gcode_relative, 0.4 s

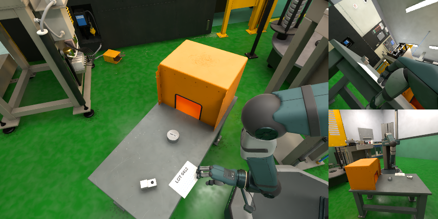R 443 107 12, 71 17 -69, 67 16 73, 47, tips 16 -14 122, 21 47 121, 5 48 120. Camera 402 385 722, 36 -54 -76, -85 -52 -4

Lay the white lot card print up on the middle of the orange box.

G91 G1 X18.5 Y15.8 Z4.8 A0.5 B-2.4 C1.5 S47.2
